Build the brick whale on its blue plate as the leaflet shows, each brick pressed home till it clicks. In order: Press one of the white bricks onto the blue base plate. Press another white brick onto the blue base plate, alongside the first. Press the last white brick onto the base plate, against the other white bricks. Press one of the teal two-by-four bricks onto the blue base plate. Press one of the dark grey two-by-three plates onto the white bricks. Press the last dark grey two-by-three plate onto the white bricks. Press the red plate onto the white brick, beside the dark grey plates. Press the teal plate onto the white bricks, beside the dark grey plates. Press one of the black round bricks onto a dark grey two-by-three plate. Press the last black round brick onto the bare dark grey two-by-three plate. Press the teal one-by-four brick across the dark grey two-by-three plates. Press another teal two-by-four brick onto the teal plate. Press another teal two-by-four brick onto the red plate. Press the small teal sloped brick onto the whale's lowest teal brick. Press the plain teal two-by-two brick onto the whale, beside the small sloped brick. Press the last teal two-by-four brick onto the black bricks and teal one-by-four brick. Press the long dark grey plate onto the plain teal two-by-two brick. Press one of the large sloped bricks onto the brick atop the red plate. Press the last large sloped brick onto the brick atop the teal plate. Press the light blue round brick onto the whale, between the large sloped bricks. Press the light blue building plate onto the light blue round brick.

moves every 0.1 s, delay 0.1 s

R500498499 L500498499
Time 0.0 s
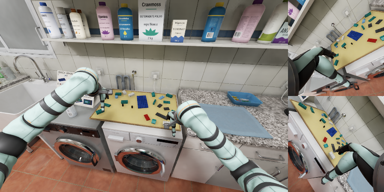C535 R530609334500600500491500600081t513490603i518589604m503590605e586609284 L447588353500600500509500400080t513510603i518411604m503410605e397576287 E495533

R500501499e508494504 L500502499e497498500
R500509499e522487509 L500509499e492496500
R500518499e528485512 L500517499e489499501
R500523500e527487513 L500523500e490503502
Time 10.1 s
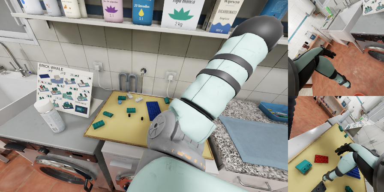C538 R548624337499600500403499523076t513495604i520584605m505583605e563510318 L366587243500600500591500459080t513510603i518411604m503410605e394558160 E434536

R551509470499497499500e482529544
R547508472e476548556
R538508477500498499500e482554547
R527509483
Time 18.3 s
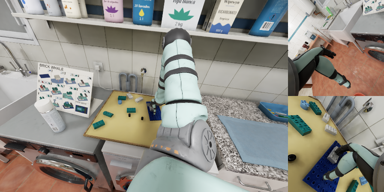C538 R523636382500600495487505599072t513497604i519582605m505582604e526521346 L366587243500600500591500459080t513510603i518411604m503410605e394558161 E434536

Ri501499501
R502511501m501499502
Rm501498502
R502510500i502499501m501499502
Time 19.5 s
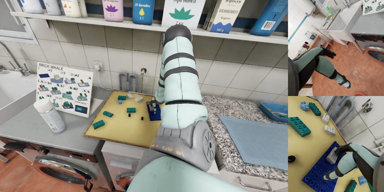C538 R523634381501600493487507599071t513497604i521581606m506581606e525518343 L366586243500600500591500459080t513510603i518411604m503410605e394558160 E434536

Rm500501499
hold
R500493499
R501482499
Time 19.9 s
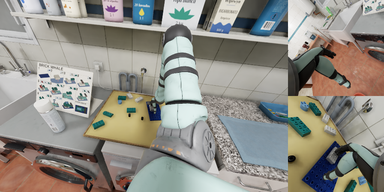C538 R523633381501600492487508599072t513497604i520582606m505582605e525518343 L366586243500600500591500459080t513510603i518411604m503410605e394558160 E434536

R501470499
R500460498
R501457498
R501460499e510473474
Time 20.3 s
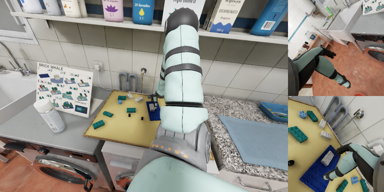C538 R523620381501600493487507599072t513497604i520582606m505582605e524509336 L366587243500600500591500459080t513510603i518411604m503410605e394558160 E434536

R502465500e525479475
R502478500e525489484
R501492499
hold
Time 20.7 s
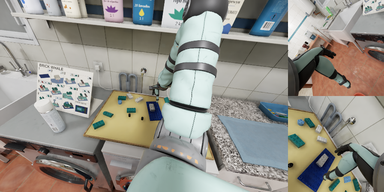C538 R524608382500600493487507599072t513497604i520582606m505582605e533500326 L366587243500600500591500459080t513510603i518411604m503410605e394558160 E434536

hold
hold
hold
hold
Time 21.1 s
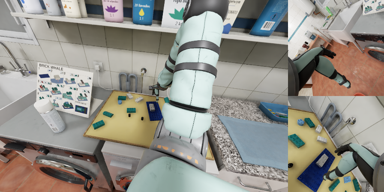C538 R524609382501600492487508599072t513497604i520582606m505582605e533500326 L366587243500600500591500459080t513510603i518411604m503410605e394558160 E434536

hold
hold
hold
hold
R500499498
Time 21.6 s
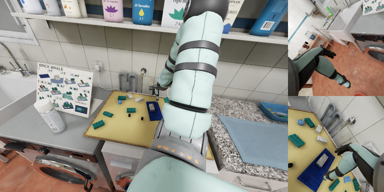C538 R523609382501600492487508599072t513497604i520582606m505582605e533500326 L366587243500600500591500459080t513510603i518411604m503410605e394558160 E434536

R495502496498497501500
R485507493495493503500
R472514489491489505500
R461519483486484506500
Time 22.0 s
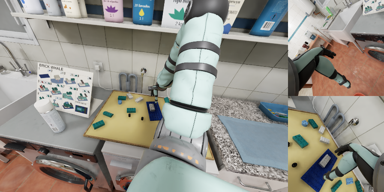C538 R520610380499599489482511598072t513497604i520582606m505582605e535501327 L366587243500600500591500459080t513510603i518411604m503410605e394558160 E434536

R452521478484479505500
R447520475484475504500e514532524
R445517475485472503500e519541527
R446513481490472500500e515548529
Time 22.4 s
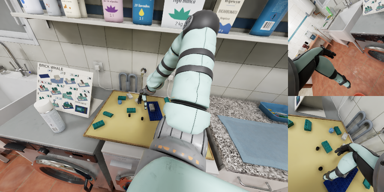C538 R500620371499594466453530583072t513497604i520582606m505582605e539511336 L366587243500600500591500459080t513510603i518411604m503410605e394558160 E434536

R447507491497474498500e509553528
R448501506506478496500
R447493523515485496500
R446483539522496498500e488568520
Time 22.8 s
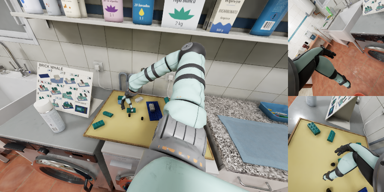C538 R477624367518592464426537557072t513497604i520582606m505582605e543533347 L366587243500600500591500459080t513510603i518411604m503410605e394558160 E434536

R449472550527507502500e482569514 Le500500501
R458461557527517507500e478569507
R473454558524526512500e473567501
R493454558519534515500e471563494
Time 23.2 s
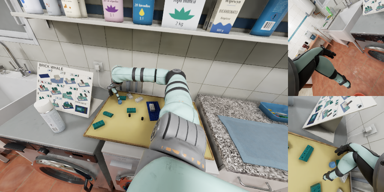C538 R455613390515599496431513571072t513497604i520582606m505582605e536563354 L366587243500600500591500459080t513510603i518411604m503410605e394558159 E434536

R517461555514541516500e470557489
R538474549509546515500e470550485
R554493539505549513500e469544483
R561511525500549509500e470538481
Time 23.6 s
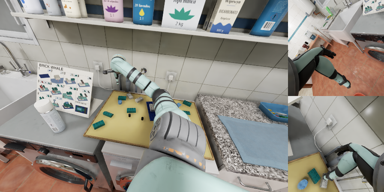C538 R459597415495599513484486598072t513497604i520582606m505582605e524587350 L366587243500600500591500459080t513510603i518411604m503410605e394558160 E434536

R561526510495546505500e472532481
R556534498493540501500e475526481
R547535489492533498500e478521483
R536531484492526496500e482515486
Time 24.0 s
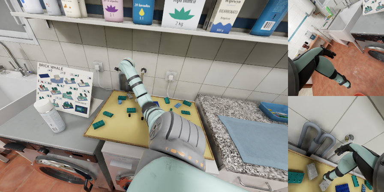C538 R485608421494599510550494586072t513497604i520582606m505582605e512602341 L366587243500600500591500459080t513510603i518411604m503410605e394558159 E434536

R526524485493519496500e486510489
R516514489496512497500
R507505494498505498500
hold
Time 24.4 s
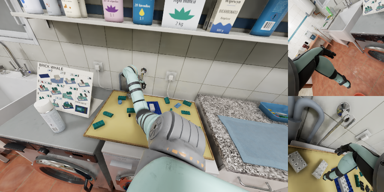C538 R497620415499600500574500567072t513497604i520582606m505582605e506607336 L366587243500600500591500459080t513510603i518411604m503410605e394558160 E434536

R501497499500500500500
hold
hold
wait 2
R500497499
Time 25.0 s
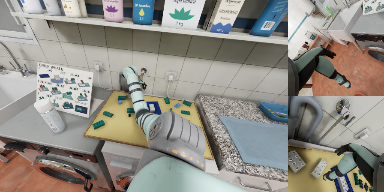C538 R498620415500600500575500566072t513497604i520582606m505582605e506607336 L366587243500600500591500459080t513510603i518411604m503410605e394558160 E434536

hold
hold
R500499499
R500506499t500498500i500502499m500502500
R501515498
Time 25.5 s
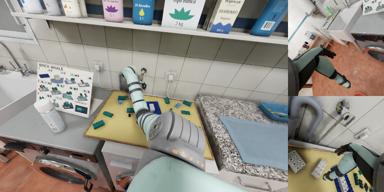C538 R497620415500600500575500567072t513497604i520582606m505582605e506607336 L366587243500600500591500459080t513510603i518411604m503410605e394558160 E434536

R501523498i500502500
R501527499
R500522499501500500500
R501515498
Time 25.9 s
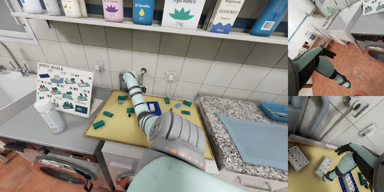C538 R497630415500600499575500567076t513495604i520584605m505584605e508610334 L366587243500600500591500459080t513510603i518411604m503410605e394558160 E434536

R501507498
hold
R500498499
hold
R500499499
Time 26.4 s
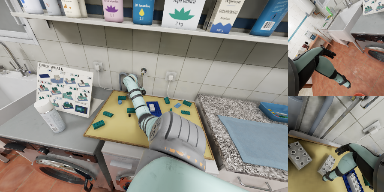C538 R497634415500600500575500566076t513495604i520584605m505584605e510611333 L366587243500600500591500459080t513510603i518411604m503410605e394558160 E434536

R501504498
R501510498
R501512498
R500511498e505501500
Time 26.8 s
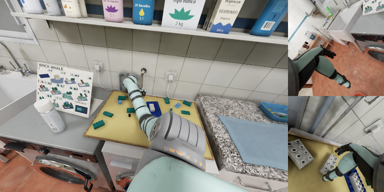C538 R497638415500600500575500566076t513495604i520584605m505584605e510612333 L366587243500600500591500459080t513510603i518411604m503410605e394558160 E434536

R500506498
R501500499
hold
hold
R500499499t500504500i500498500m500497500
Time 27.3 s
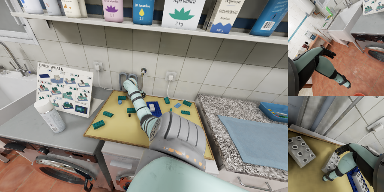C538 R497641415500600500575500566076t513495604i520584605m505584605e512612332 L366587243500600500591500459080t513510603i518411604m503410605e394558160 E434536

Rt500506500i500495500m500495500
Rt500506500m500495500
Rt500506500i500496500m500495500
Rt500506500i500496500m500495500
Rt500506500i500496500m500495500
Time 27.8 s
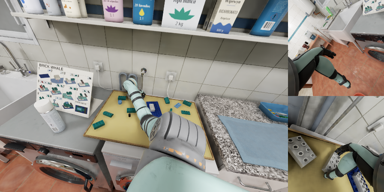C538 R497641415500600500575500566065t513501604i520579606m505578605e512612332 L366587243500600500591500459080t513510603i518411604m503410605e394558160 E434536

Rt500501500i500496500m500500501
R501496498t500504500i499500500m500498500
R501486498t500510500i500498500m500496499
R503475497500498500500t501516500i500495500m500493499
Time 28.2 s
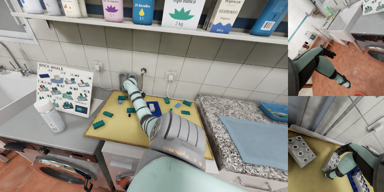C538 R497641415500600500575500566061t513503604i520576605m505577606e512612332 L366587243500600500591500459080t513510603i518411604m503410605e394558160 E434536

R514472490500489500500i500494501
R527475482500478500500t500515499i499492500m500491499
R536483476500472500500e550516481
R539490474499469500500e559512478
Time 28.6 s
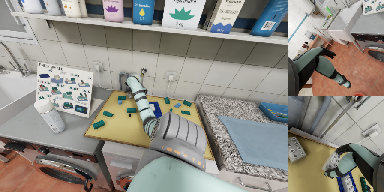C538 R504631411500600500562500578059t513505605i520577606m505577605e519616329 L367587243500600500591500459080t513510603i518411604m503410605e395558159 E434536

R539496474499468500500i500493500e562507475
R538500474500468500500
R535502476500470500500
R532503479499474500500
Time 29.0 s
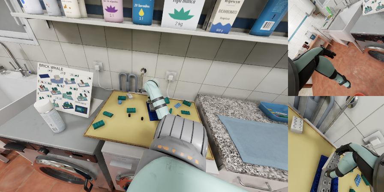C538 R519629400500600500520500598059t513505604i520576605m505576605e545619318 L366587243500600500591500459080t513510603i518411604m503410605e394558160 E434536

R524504484499481500500
R516505489500488500500
R508503494500494500500
hold
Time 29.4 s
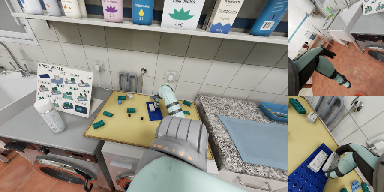C538 R530631393500600500490500599059t513505604i520576605m505576605e559617309 L366587243500600500591500459080t513510603i518411604m503410605e393558160 E434536

R501499499
hold
hold
R500501498
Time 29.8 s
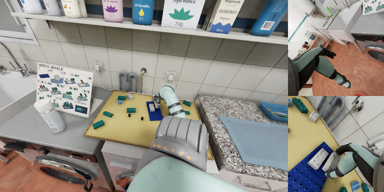C538 R531632393500600500488500599059t513505604i520576605m505576605e560617308 L366587243500600500591500459080t513510603i518411604m503410605e394558160 E434536

R499505498500499500500
R499509498
R499511498t501516500m500492500
R499510498
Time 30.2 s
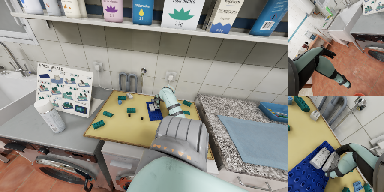C538 R530635393500600500488500599059t513505604i520576605m505576605e560618307 L366587243500600500591500459080t513510603i518411604m503410605e394558160 E434536

R498508498
R499505498
R500503499
R500501500
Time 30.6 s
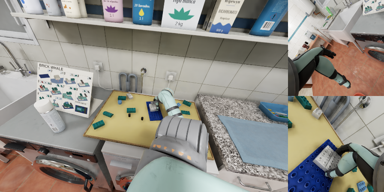C538 R529639392500600500488500599059t513505605i520576605m506576605e559619305 L366587243500600500591500459080t513510603i518411604m503410605e394558160 E434536

R500500501
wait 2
Rt501512500i500496501m500495500
R501499500t500504500i500499500m500498500
Rt500499500i500501500m500501500
Rt500499500i500501500m500501500
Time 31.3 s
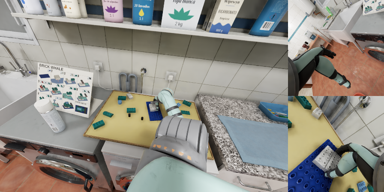C538 R529639393500600500488500599060t513503605i520576605m506576605e559619306 L366587243500600500591500459080t513510603i518411604m503410605e394558160 E434536

R500499500t500499500i500502500m500502500
R500496499t500499500i500503500m500503500
R501486498t500496500i500505500m500505500
R502478494499500500500t500496500
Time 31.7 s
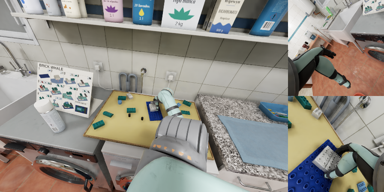C538 R529638393500600500488500599065t512501605i520579605m506578605e559619306 L366587243500600500591500459080t513510603i518411604m503410605e394558160 E434536

R504483480496500500500
R505493467494500500500
R504500474
R502505488498500500500
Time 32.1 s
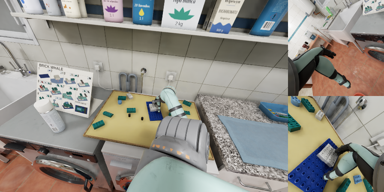C538 R531633384501600494488506599072t512497605i520582605m506581605e562618303 L366587243500600500591500459080t513510603i518411604m503410605e394558160 E434536

R501510496
R501512498
R501513498
R501514499
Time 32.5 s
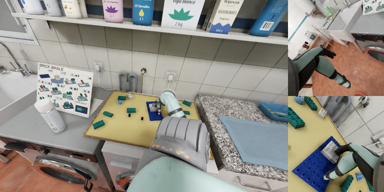C538 R531636383500600495488505599073t512497605i520582605m506582605e563619301 L366587243500600500591500459080t513510603i518411604m503410605e394558161 E434536

R501513500i500499500
Rm500498501
Ri500497501
R502512501i501497501m500497502
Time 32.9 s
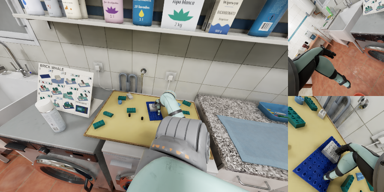C538 R531636383500600497488503599074t512497605i519583605m505583604e562620300 L366587243500600500591500459080t513510603i518411604m503410605e394559162 E434536

R502511501t500498500i501499501m500499502
R502506501
R501500502i501499501e498499507
R501495502m500499502
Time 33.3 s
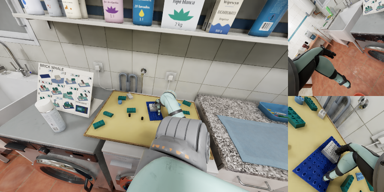C538 R531636383500600496488504599075t512495604i520583605m505583605e563620300 L366587243500600500591500459080t513510603i518411604m503410605e394559161 E434536

R500491502
R494488505498498500500i501501500
R485487511500496500500i500501500m500501499
R472490521501494500500i500501500
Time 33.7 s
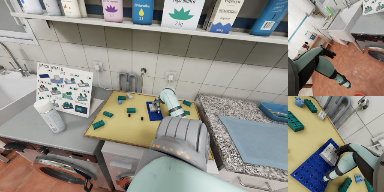C538 R529632384501600494486506599075t512495604i521582606m505583607e562618303 L366587243500600500591500459080t513510603i518411604m503410605e394558160 E434536

R461493529501491500500
R456495534501490500500e471495537
R455497535502490501500
R455499534503490501500
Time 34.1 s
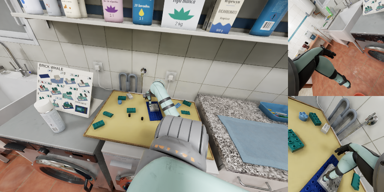C538 R512630397501600495473506596076t512495604i521583606m505583606e553616318 L366587243500600500591500459080t513510603i518411604m503410605e394558160 E434536

R455500533503490501500
R455501533502489501500
R456503533502490502500
R460505531503491502500
